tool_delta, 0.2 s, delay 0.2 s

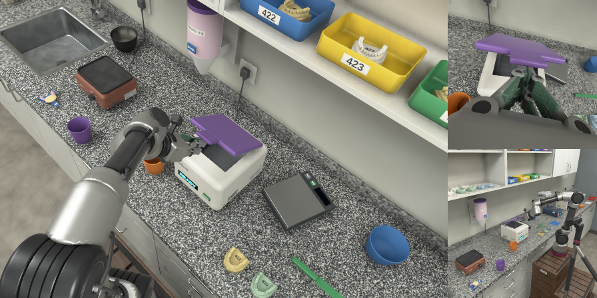R -5 802 611, 62 61 49, 62 0 -78, 0. Camera 1073, 7 80 60, 100 -9 0

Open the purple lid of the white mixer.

R593490520500508500500
